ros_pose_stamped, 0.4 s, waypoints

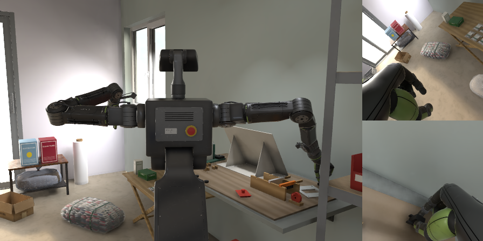R 163 -754 45, 1 0 -100, 26 -97 0, 0, tips 15 36 124, 16 57 125, 7 45 63, -10 43 56, -22 42 51. L 328 327 310, 1 1 -100, -94 -34 -1, 9, tips 15 -29 124, 15 -64 125, 7 -44 74, -10 -40 66, -22 -39 60. Base. Camera -1331 65 571, 99 -6 -14, -6 -100 0
right_pose: {position: {x: 0.1626, y: -0.7535, z: 0.0452}, orientation: {x: -0.991, y: -0.130, z: -0.007, w: 0.000}}
right_gripper: {position: 0.0002}
right_thumb: {thumb_x: 0.0151, thumb_y: 0.0359, thumb_z: 0.1241}
right_index: {index_x: 0.0159, index_y: 0.0571, index_z: 0.1254}
right_middle: {middle_x: 0.0066, middle_y: 0.0452, middle_z: 0.0629}
right_ring: {ring_x: -0.0100, ring_y: 0.0430, ring_z: 0.0558}
right_little: {little_x: -0.0218, little_y: 0.0417, little_z: 0.0506}
left_pose: {position: {x: 0.3284, y: 0.3273, z: 0.3096}, orientation: {x: -0.817, y: 0.576, z: 0.000, w: 0.004}}
left_gripper: {position: 0.0095}
left_thumb: {thumb_x: 0.0151, thumb_y: -0.0295, thumb_z: 0.1242}
left_index: {index_x: 0.0154, index_y: -0.0641, index_z: 0.1254}
left_middle: {middle_x: 0.0066, middle_y: -0.0439, middle_z: 0.0743}
left_ring: {ring_x: -0.0102, ring_y: -0.0400, ring_z: 0.0656}
left_little: {little_x: -0.0217, little_y: -0.0389, little_z: 0.0595}
base: {forward: 0.0000, left: 0.0000, turn_left: 0.000}

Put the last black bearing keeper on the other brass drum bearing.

right_pose: {position: {x: 0.1625, y: -0.7537, z: 0.0565}, orientation: {x: -0.991, y: -0.130, z: -0.007, w: 0.000}}
right_gripper: {position: 0.0000}
right_thumb: {thumb_x: 0.0161, thumb_y: 0.0448, thumb_z: 0.1208}
right_index: {index_x: 0.0170, index_y: 0.0480, index_z: 0.1223}
right_middle: {middle_x: 0.0066, middle_y: 0.0453, middle_z: 0.0627}
right_ring: {ring_x: -0.0101, ring_y: 0.0434, ring_z: 0.0556}
right_little: {little_x: -0.0214, little_y: 0.0418, little_z: 0.0505}
left_pose: {position: {x: 0.3284, y: 0.3273, z: 0.3097}, orientation: {x: -0.817, y: 0.576, z: 0.000, w: 0.004}}
left_gripper: {position: 0.0092}
left_thumb: {thumb_x: 0.0150, thumb_y: -0.0297, thumb_z: 0.1241}
left_index: {index_x: 0.0154, index_y: -0.0638, index_z: 0.1253}
left_middle: {middle_x: 0.0066, middle_y: -0.0439, middle_z: 0.0744}
left_ring: {ring_x: -0.0102, ring_y: -0.0399, ring_z: 0.0657}
left_little: {little_x: -0.0217, little_y: -0.0397, little_z: 0.0587}
